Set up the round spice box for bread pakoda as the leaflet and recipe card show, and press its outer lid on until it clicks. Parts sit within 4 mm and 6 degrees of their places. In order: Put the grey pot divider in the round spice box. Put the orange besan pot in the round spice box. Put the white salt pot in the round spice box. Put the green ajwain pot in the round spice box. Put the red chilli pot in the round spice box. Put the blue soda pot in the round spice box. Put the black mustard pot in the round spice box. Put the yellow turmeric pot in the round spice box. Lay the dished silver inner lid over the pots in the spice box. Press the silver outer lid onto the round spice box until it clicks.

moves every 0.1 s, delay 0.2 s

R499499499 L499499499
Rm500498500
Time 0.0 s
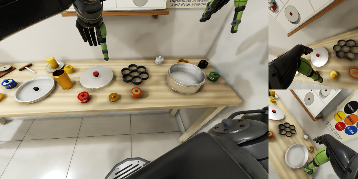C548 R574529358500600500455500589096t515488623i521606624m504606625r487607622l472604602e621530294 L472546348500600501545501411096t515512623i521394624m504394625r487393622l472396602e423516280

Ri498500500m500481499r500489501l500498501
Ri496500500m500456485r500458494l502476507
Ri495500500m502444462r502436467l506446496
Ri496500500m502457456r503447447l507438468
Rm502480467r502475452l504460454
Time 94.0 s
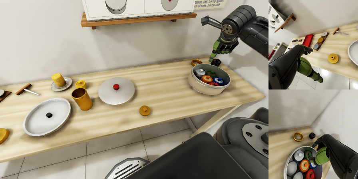C548 R606574379503600503569496572020t515522624i515571625m506544574r490540566l478539560e624545295 L368559268496600503581504442096t515512623i521394624m504394625r487393622l472396602e380545184

R541516529501496499500
R539516531501496499500
R537516531501496499500
R533516528500497499500
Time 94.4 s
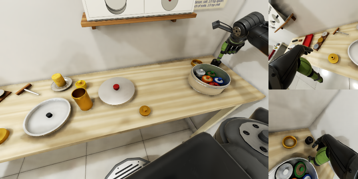C548 R624581390503600503565496576020t515522624i515571625m506544574r490540566l478539560e624545295 L368559268496600503581504442096t515512623i521394624m504394625r487393622l472396602e380545184

R528515525
R521512519501499500500
R514508513
R506503507
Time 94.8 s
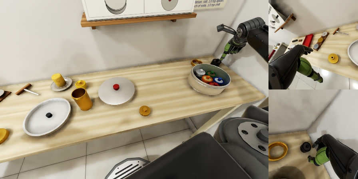C548 R637588402502600502562497578020t515522624i515571625m506544574r490540566l478539560e619547304 L368559268496600503581504442096t515512623i521394624m504394625r487393622l472396602e379545183

hold
hold
hold
hold
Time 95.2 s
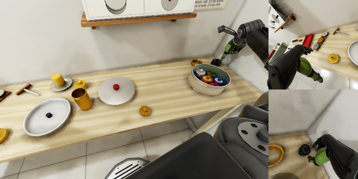C548 R640590405502600503562496579020t515522624i515571625m506544574r490540566l478539560e617548307 L368559268496600502581504442096t515512623i521394624m504394625r487393622l472396602e379545183

R500499500
R499501502
R498504507
R497508511
R498513512
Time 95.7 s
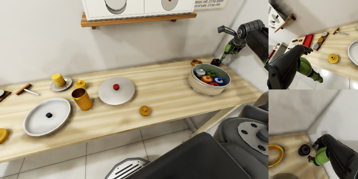C548 R640590405502600504562496579020t515522624i515571625m506544574r490540566l478539560e616549309 L368559268496600502581504442096t515512623i521394624m504394625r487393622l472396602e379545183

R498514509
R499510504
R500505500
hold
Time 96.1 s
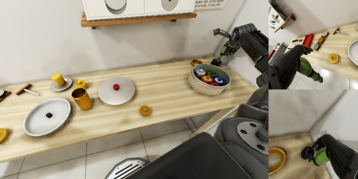C548 R639596410502600503562496579020t515522624i515571625m506544574r490540566l478539560e613551312 L368559268496600502581504442096t515512623i521394624m504394625r487393622l472396602e380545183

R499499500
R499499500
Rt500505500i500496500
hold
hold
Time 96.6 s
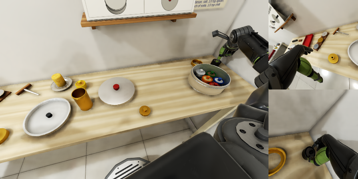C548 R639597410502600504562496579020t515522624i515571625m506544574r490540566l478539560e613551313 L368559268496600502581504442096t515512623i521394624m504394625r487393622l472396602e379545183

Rt500504500i500496500
Rt500503500
Rt500503500i500496500
Rt500504500i500496500
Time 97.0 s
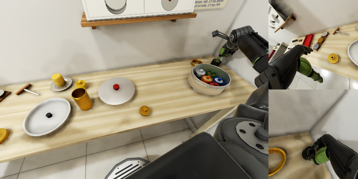C548 R639597410502600504562496579012t515528624i516567625m506543574r490540566l478539560e613551313 L368559268496600502581504442096t515512623i521394624m504394625r487393622l472396602e379545183

Ri500496500
Rt500503500i500496500
Rt499504500i500496500
Ri500496500
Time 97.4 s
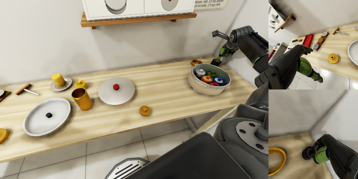C548 R639597410502600504562496579006t516532624i516562625m506543574r490540566l478539560e613551313 L368559268496600502581504442096t515512623i521394624m504394625r487393622l472396602e379545183

Rt499500500i500499500
Rt501505498i501494498m500500499r500500499l501500499
Rt502510496i502489496m500500497r500500497l501500497
Rt502514495i502487495
Rm500500497r500500497
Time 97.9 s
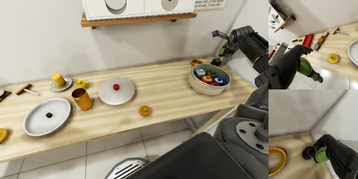C548 R639597410502600504562496579003t515533624i516560625m506544573r490540565l479539559e613551313 L368559268496600502581504442096t515512623i521394624m504394625r487393622l472396602e379545183

Ri502488496m500500497r500500497l501500497
Rt501513496m500500497
Rm500500497r500500497
Rm500500497r500500497l500500498
